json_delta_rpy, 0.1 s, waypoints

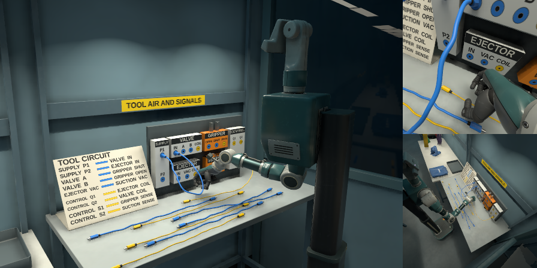R 572 -183 57, 8 39 -92, 98 -22 -1, 15, tips 17 26 106, 18 68 108, 7 44 74, -10 40 66, -21 39 60. Base. Camera -340 1050 661, 58 -79 -21, -81 -59 1

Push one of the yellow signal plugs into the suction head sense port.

{"arm": {"position": {"x": 22.9, "y": 51.9, "z": -31.3}, "rotation": {"roll": 4.8, "pitch": 1.5, "yaw": -6.2}, "thumb": {"thumb_x": 0.1, "thumb_y": -0.1, "thumb_z": 0.0}, "index": {"index_x": 0.8, "index_y": -0.2, "index_z": 0.0}, "middle": {"middle_x": 0.0, "middle_y": 0.1, "middle_z": -0.5}, "ring": {"ring_x": -0.1, "ring_y": 0.2, "ring_z": 0.0}, "little": {"little_x": 0.2, "little_y": -0.1, "little_z": 0.0}}, "base": {"forward": 0.1, "left": 0.0, "turn_left": 0.0}}
